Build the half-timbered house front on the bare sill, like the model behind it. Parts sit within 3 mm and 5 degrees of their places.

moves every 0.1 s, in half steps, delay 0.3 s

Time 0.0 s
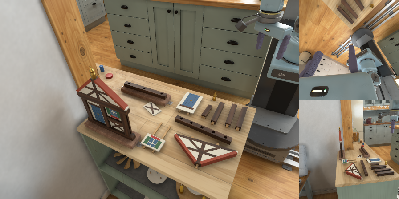C541 R593596416499600496455504589072e675539415

hold
B500497500
B500489500
B500478500
B500467500
B500458500
B500450500
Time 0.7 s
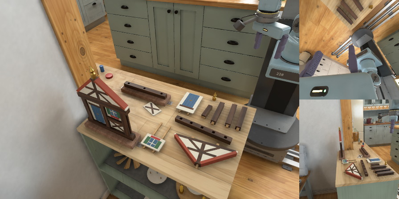C541 R591596417499600496455503589072e673539416

B500444499
B500439499
B501436500
B501436500
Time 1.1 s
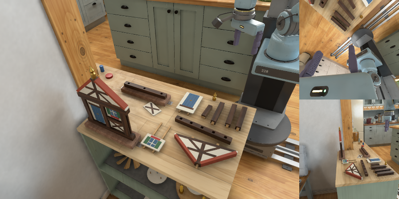C541 R574596427499600496455503589072e658539425

B500438500
B500440500
B500445500
B500452500
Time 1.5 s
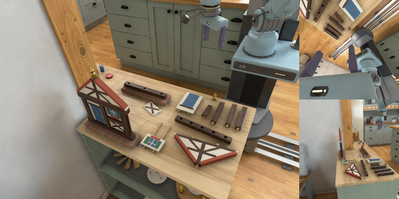C541 R550596441499600496455504589072e634539439

B500461500
B500470499
B500480499
B500491500
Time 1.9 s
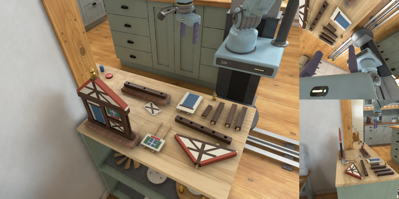C541 R530596453499600496455504589072e613539451

hold
hold
hold
hold
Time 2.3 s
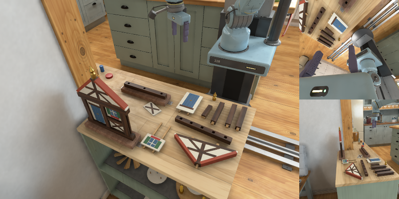C541 R524596457499600496455504589072e605539456

R509512491496500502464
R517528481493498503500
R527548469488498508500
R533566462485500510500
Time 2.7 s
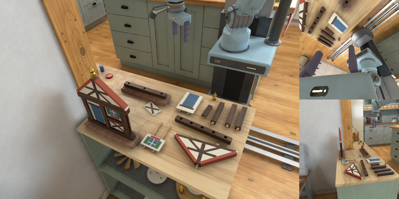C541 R524596456499600495455504589072e605539456

R539580457483500510500
R543590455483498510500
R544592457485494511500
R544592457485492511500
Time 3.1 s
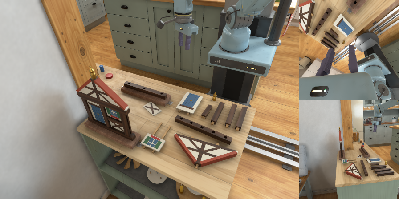C541 R531608449493599486454510588036e612543452

R543592455488486512500
R543590455489480514500e543562469
R543584455489474514500e540564472
R542576453488472517500
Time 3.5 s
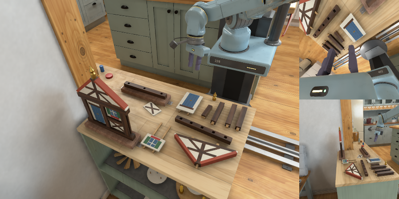C541 R540628440486596474449515585036e623554444

R541568452486472522500
R539560452485472525500
R538556453486474527500
R535552452484478527500
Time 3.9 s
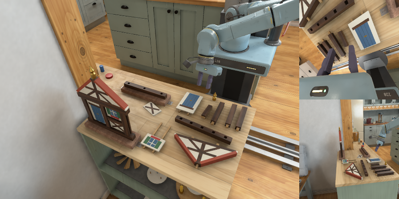C541 R549646430481591464432514572036e632568438

R532548456483482526500e565602498
R527542463484486523500e557600504
R518530474488490517500e543574506
R510518484493492512500e525550506
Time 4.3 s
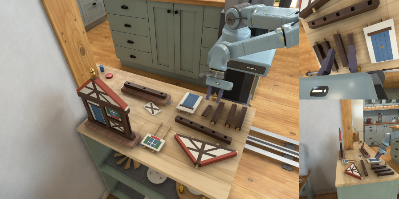C541 R557658420471581450418506557036e646585436

R505510491e511532504
R502506495e507512501
R501502497498500501500
hold
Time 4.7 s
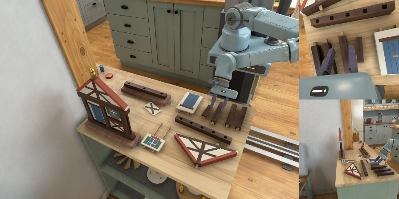C541 R561664415466574442414500551036e655602437

R500500500
hold
R499502498
R498512492
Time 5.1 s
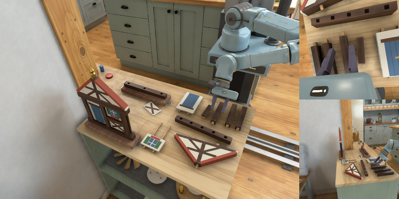C541 R561665414465573441414500551036e656604437

R496524487
R494534483499498498500
R494538483
R495534485
R496526491
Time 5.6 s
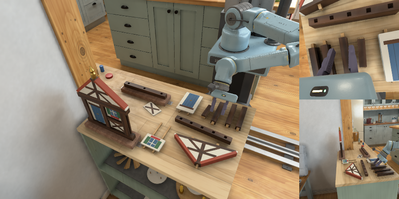C541 R560668412465573441414500551036e655606437

R496514497
hold
hold
R500500500500500500464
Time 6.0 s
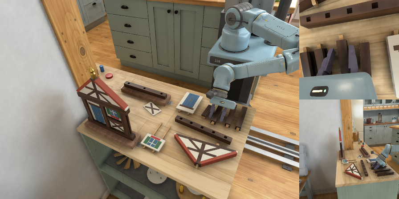C541 R559675409466573441413501550036e653612436

hold
hold
hold
hold
hold
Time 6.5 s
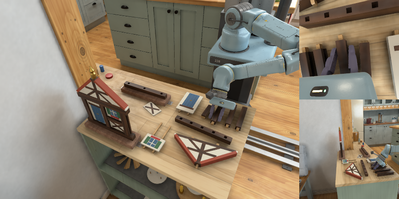C541 R559675409466573441413501550023e653613436

hold
hold
R500484500502500499500
R501466502504500500500
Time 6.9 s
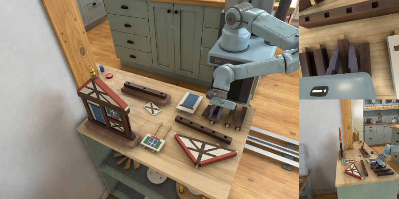C541 R559675409466573441413501550021e653613436

R499452507510502502500e509452505
R498444514520502504500e511442508
R497448521529500506500
R495456527535500508500
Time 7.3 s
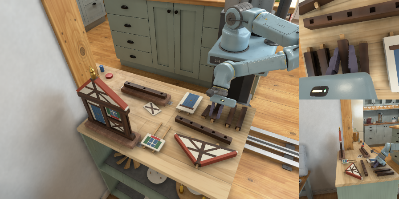C541 R559670410466574442413499550021e653609436

R493466528536500511500
R491470528536498511500
R490474529538498511500
R488476530537496509500
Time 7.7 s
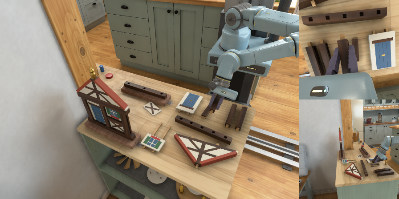C541 R558660415462583460414484549021e655596438

R489480528536494510500
R487482528536494510500
R485484529537492509500
R483484530537492509500
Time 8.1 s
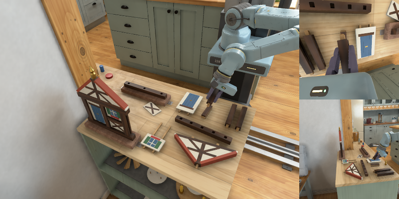C541 R556654421456588483415465539021e656589439

R482484528535490508500
R481484529537488507500
R478486528537488507500
R477488526535488508500
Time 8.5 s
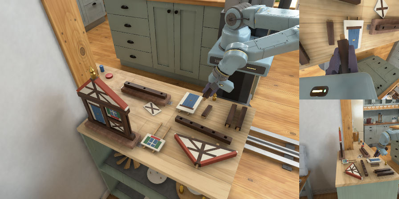C541 R553651427450587504416451521021e656589439

R475488527534486506500
R475488527535484503500
R473488526535484503500
R471490527533482504500
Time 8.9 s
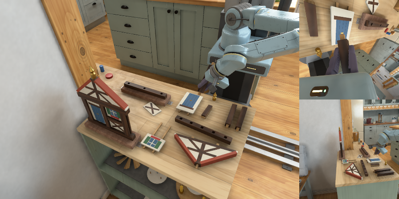C541 R548648434444580521418443499021e655592438

R470490525533482504500
R468490526534480502500e487520491
R466492525531480501500e480516490
R463494524531478501500
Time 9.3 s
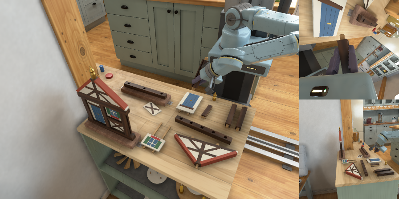C541 R542645440439572533421445473021e652595436

R462494523531478501500
R462494523530478499500
R460496523528476498500
R458496522528474498500
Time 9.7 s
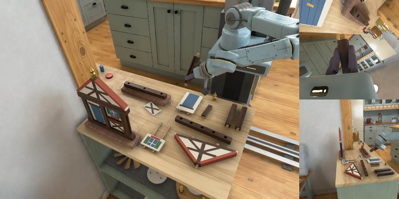C541 R534644445432563539428454448021e648598434

R457496521528474498500
R454498520526474499500
R454498520523472498500
R453498518525470497500
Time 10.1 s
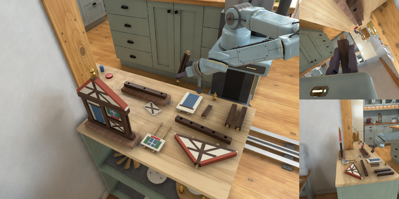C541 R525643450426555539439469427021e642596432

R451500519525470497500
R450502517522470496500
R450502515520468495500
R450502517520468495500
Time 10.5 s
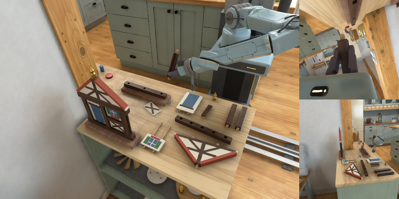C541 R514642454419550532456486411021e632589431

R450504517518468496500
R451506512516466497500
R451506512515466495500
R451506514514464493500
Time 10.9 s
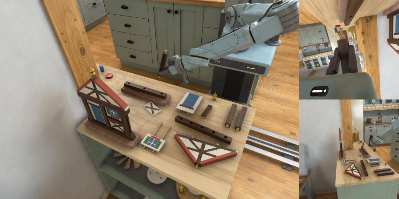C541 R503643458415549520478502402021e616576433

R451506514511464495500
R453508513511464495500
R454510511510464493500
R455510513507464492500e413476550
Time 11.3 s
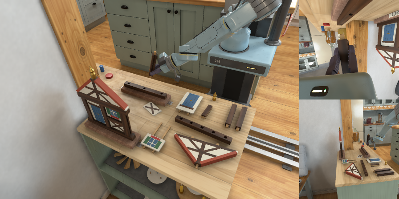C541 R492644460414551502505513401021e595564439

R456510514506464493500
R457510512503462492500
R460510513502462490500
R462510514502464490500
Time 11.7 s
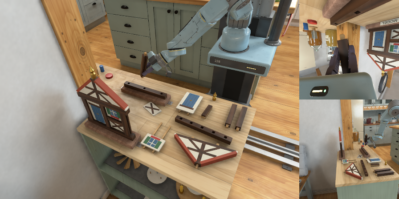C541 R482647463418555482533519407021e575558449

R464512513501464488500
R465514510498464487500e431504560
R466514512496464487500e436510557
R470516512497466484500
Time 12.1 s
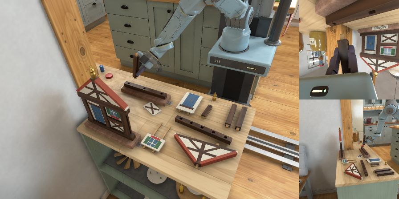C541 R474649465430561462558517420021e557554463

R473514513497470484500
R480512509496474487500
R487512506497480488500
R492510506498488492500
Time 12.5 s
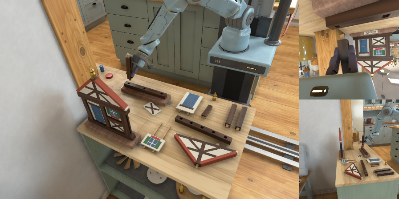C541 R466652467450566444578508438021e543556476

R495506504500494496500
R499504503
hold
hold
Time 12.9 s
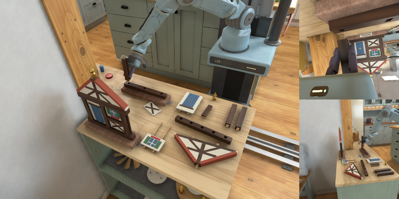C541 R464654469462568437586500449021e535560484

hold
R499502498499500498500
R498504496
R498506496
R499508498
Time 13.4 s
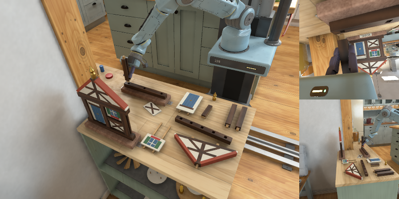C541 R464655469463568437586500450021e535560484

R500510500
R500510500
R500512500
R500514500
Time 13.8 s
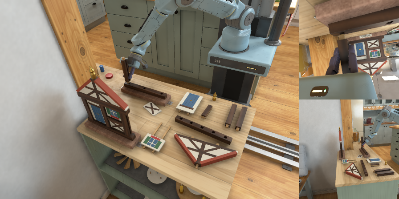C541 R463656468464568437586499450021e534561484

R500522500
R500526500
R500528500501500497500
hold
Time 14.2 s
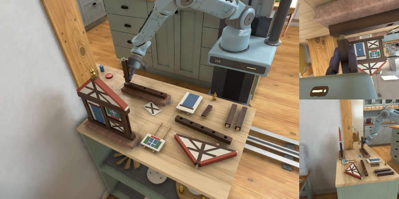C541 R464657468463568436587500450021e534562484

hold
hold
R499502498500500500512
hold
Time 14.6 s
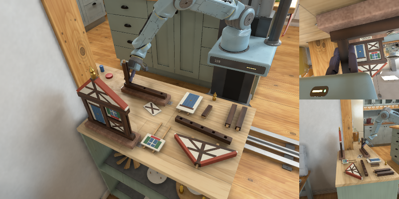C541 R464660468464568436587499450021e532564484

hold
hold
R501498502
R504496500
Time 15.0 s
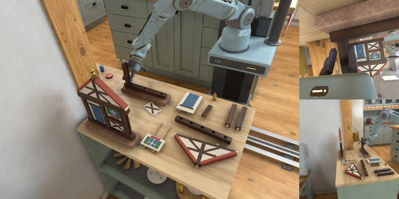C541 R464660468464568436587499450033e532564484

R508492503
R511488508
R511480515
R511474519
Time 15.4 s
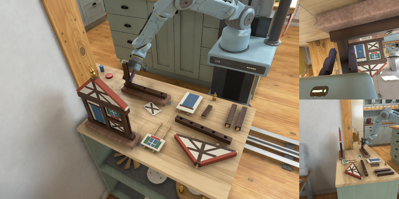C541 R464660468464568436587499450033e533564484

R514478515497504495503
R515486508493510490500
R521494497487516486500e506486504
R529496491482520482500e507486506
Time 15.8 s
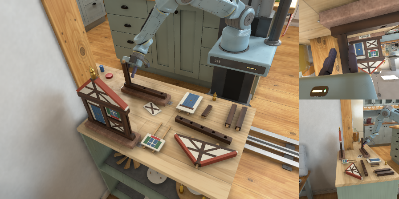C541 R467655472463568436586499450033e534560486

R537496485479522479500e509482509
R540496481477524480500
R541496478477524480500
R542496478479522479500
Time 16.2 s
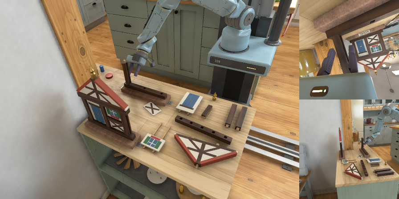C541 R472654471463565434578483440036e536556487

R542496476479522479500
R544496472477522480500
R546498471476522478500
R544496470478522477500e509488500
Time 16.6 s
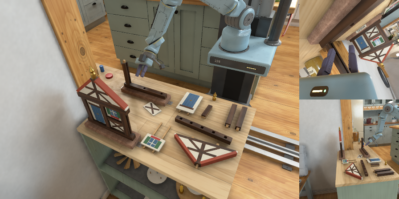C541 R481653466461560430562461432036e538552490

R544496470480520476500e511490495
R546496467480520476500
R546496467480520476500
R545496465480520476500
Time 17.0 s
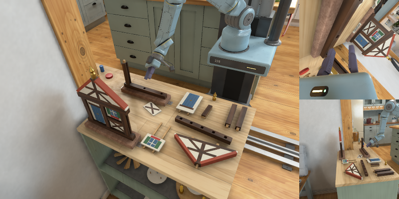C541 R491652460458555427542441431036e540548491

R545498465480520476500
R545498465482520475500
R545498465481522474500
R548498462481522474500e513496485
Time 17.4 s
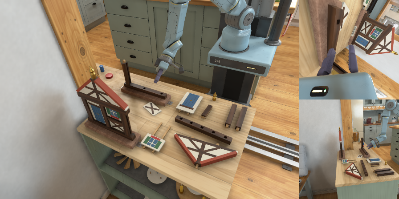C541 R501651452456551426519425437036e542546490

R548498462483520475500e516496482
R548498462483520475500e515496484
R547500464483520473500e513498485
R549500463484520472500e514498482
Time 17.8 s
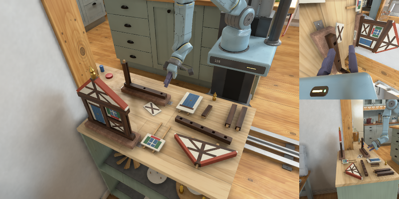C541 R512651444454550426493415447036e544545489

R551500463486520471500e516498482
R549502463486520471500e515500480
R551504463486520471500
R552504464486520471500
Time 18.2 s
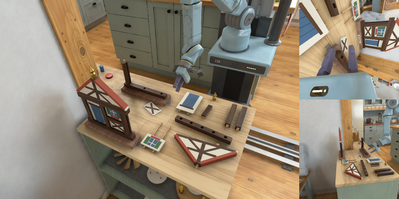C541 R522651436453550428468414461036e547544485

R553506463486520471500
R554506465489520472500
R554506465489520472500
R554508465488522470500
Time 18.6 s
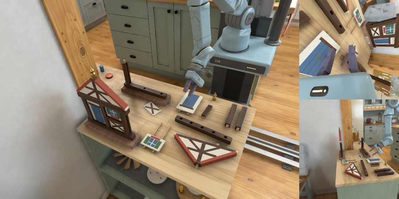C541 R534651428454553429444420476036e551544480

R555510467490522469500
R558510468491520471500
R558512468491520471500
R556514469490522469500
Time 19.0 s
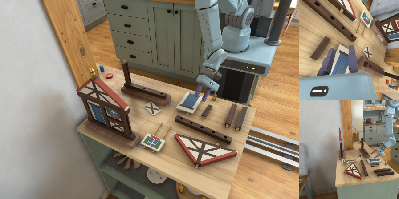C541 R546653421455558432425434493036e554545475

R557514471490522469500
R558514472493520470500
R560516472493520470500
R559516474493522470500
